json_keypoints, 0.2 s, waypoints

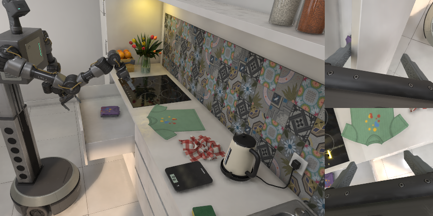R 768 -167 681, 49 11 -87, 21 -98 0, 110. L 244 276 261, 50 16 -85, -81 -25 -53, 110. Base. Camera 854 -1577 1323, 7 86 -50, 100 -5 6
{"right": {"points": [709.9, -179.2, 785.3, 754.8, -102.9, 681.4, 781.6, -230.1, 681.0]}, "left": {"points": [184.1, 256.8, 362.6, 191.7, 259.5, 226.4, 297.1, 292.5, 294.9]}, "base": [0.0, 0.0, 0.000]}

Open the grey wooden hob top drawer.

{"right": {"points": [709.4, -179.0, 785.2, 754.4, -102.8, 681.4, 781.2, -230.0, 680.9]}, "left": {"points": [175.7, 254.0, 362.2, 182.8, 256.8, 225.9, 288.5, 289.6, 294.1]}}
